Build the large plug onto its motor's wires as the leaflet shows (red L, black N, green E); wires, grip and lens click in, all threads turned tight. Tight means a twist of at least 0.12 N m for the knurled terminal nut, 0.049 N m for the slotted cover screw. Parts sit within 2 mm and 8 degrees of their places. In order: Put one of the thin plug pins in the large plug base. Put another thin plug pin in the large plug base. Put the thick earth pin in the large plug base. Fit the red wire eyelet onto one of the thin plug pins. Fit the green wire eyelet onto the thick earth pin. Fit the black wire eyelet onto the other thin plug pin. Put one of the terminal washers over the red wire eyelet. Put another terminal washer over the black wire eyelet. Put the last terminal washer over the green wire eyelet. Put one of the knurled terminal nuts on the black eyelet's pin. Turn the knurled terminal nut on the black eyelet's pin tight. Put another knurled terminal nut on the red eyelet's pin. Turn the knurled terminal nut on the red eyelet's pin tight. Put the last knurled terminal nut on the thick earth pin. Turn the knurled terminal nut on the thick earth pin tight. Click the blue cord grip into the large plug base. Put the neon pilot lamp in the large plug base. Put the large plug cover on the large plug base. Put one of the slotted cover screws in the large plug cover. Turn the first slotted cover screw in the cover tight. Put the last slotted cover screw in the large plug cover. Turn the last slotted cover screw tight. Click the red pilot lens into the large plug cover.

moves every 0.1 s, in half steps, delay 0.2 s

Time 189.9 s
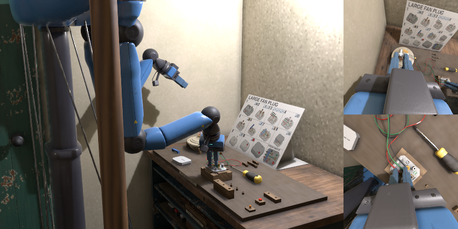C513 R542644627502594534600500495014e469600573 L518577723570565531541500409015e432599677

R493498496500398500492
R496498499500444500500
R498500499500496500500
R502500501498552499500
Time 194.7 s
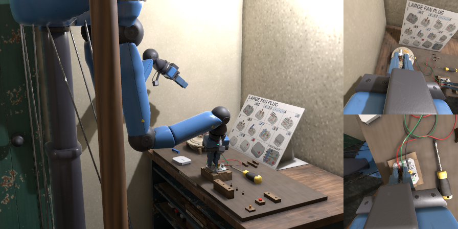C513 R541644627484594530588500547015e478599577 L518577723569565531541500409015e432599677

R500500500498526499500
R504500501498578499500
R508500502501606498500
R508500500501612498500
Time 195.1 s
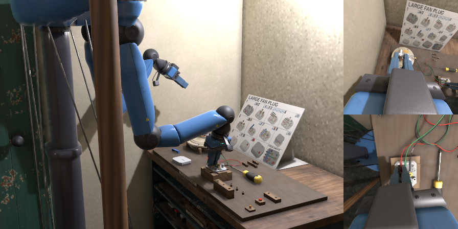C513 R541644627485594530590501544011e478598577 L518577723569565531541500409015e432599677

R509500499500610500500
R509500499502606501500
R508500496502602501500
R506500494500602500500
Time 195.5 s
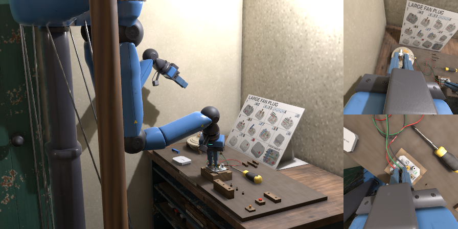C513 R543644627516594530588500453011e464600571 L518577723569565531541500409015e432599677

R504500495500588500510
R503500499502546501504
R500500500501498503500
R497500503499448502500
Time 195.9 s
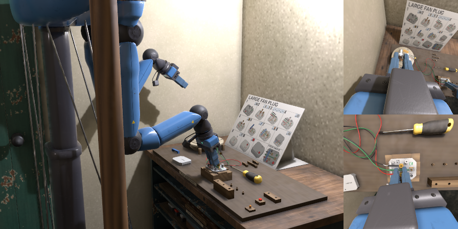C513 R544644626530594516547500412012e462600569 L518577723569565531541500409015e432599677

R494500505500412500500
R494500505500400500500
R492500504500398500500
R491498503500394500500
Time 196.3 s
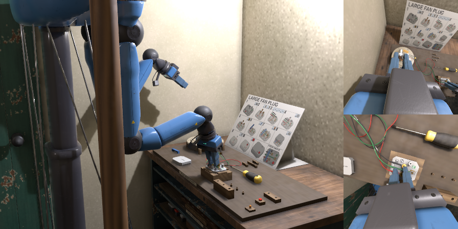C513 R543644627520594528582500442015e463600570 L518577723570565531541500409015e432599677

R491498501500388500500
R492500500500388500500
R492500498500392500492
R495498496500428500500
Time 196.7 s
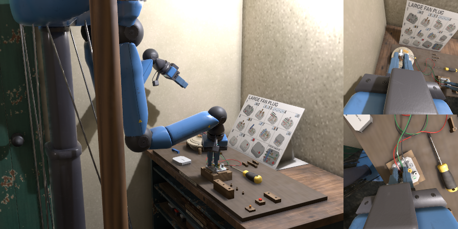C513 R541644627493594533598500521015e471599574 L518577723570565531541500409015e432599677

R499498497500478500500
R502500501500538500500
R505500504500586500500
R506500502500608500500
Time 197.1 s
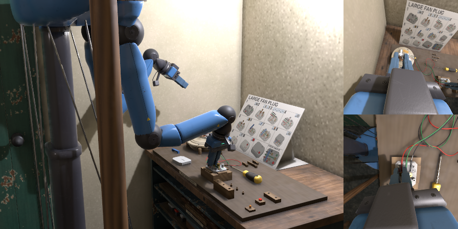C513 R541644627481594529584500555011e480598578 L518577723569565531541500409015e432599677

R508500500500612500500
R509500499500608500500
R507500498500604500500
R508500496500602500500
